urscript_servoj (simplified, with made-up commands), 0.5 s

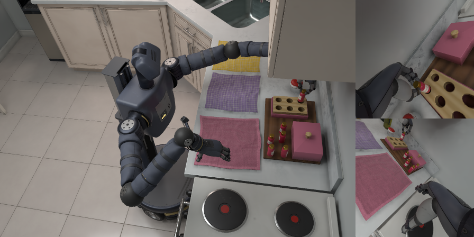R joints 95 60 -56 113 -85 90 -160, 469 -221 1082, 0 0 -100, 82 58 0, 96, tips 15 -12 123, 21 106 124, 4 106 125, -13 107 122, -28 104 102. L joints 102 35 -81 47 85 -72 3, 737 321 1039, 0 1 -100, -99 17 0, 12, tips 15 -34 124, 24 -62 125, 6 -58 125, -10 -43 56, -22 -42 51. Torso joints 572. Base. Camera 752 -866 2196, -35 54 -77, 90 42 -11
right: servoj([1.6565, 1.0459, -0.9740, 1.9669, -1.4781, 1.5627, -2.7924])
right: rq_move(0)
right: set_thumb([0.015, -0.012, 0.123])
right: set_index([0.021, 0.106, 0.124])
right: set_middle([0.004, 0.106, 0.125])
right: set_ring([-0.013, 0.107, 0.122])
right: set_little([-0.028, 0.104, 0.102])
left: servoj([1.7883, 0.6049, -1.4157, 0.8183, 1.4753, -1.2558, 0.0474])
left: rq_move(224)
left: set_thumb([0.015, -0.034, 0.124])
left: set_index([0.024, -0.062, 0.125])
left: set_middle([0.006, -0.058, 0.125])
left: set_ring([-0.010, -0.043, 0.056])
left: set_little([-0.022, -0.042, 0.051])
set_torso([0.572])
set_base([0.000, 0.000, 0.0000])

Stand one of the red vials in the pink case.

left: servoj([1.7670, 0.6097, -1.4131, 0.8227, 1.4705, -1.2375, 0.0458])
left: rq_move(254)
left: set_thumb([0.016, -0.053, 0.117])
left: set_index([0.022, -0.054, 0.122])
left: set_middle([0.006, -0.049, 0.121])
left: set_little([-0.021, -0.041, 0.051])
